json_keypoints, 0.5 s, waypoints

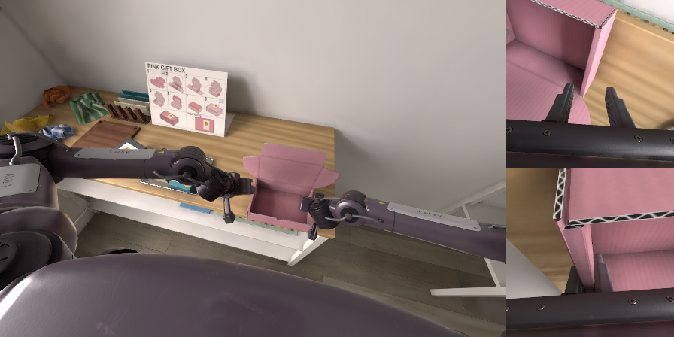R 470 -144 895, 58 -1 -82, 1 100 0, 9. L 421 104 981, 45 -27 -85, -11 93 -35, 41. Base. Head 12 55. Camera 125 16 1554, 56 12 -82, 21 -98 0
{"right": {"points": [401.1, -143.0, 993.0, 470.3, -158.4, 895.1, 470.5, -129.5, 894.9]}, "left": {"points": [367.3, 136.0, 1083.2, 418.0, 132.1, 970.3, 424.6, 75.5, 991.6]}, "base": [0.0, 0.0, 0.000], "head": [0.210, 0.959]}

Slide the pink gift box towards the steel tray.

{"right": {"points": [421.5, -157.4, 990.6, 491.6, -167.5, 893.3, 491.5, -147.5, 893.2]}, "left": {"points": [368.0, 135.2, 1093.5, 400.6, 137.7, 973.6, 429.8, 85.1, 998.0]}, "base": [0.0, -0.1, 0.000]}
